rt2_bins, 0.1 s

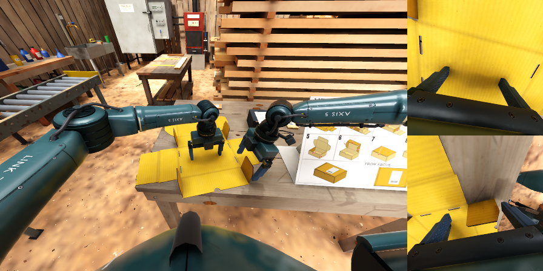R 400 -189 52, -3 22 -97, -99 -13 0, 110. L 485 -49 15, 1 0 -100, 13 -99 0, 109. Base. Camera 111 -7 450, 75 -6 -66, -9 -100 0

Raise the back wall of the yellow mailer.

0 130 128 129 128 128 127 0 128 128 128 128 128 128 1 128 128 128
